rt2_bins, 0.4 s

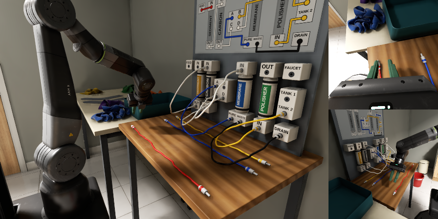R 418 223 896, 7 63 -77, 99 -11 0, 26. Base. Camera 90 -628 1171, 47 83 -29, 87 -50 -1

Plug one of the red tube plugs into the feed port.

0 113 134 110 129 127 148 194 128 128 128
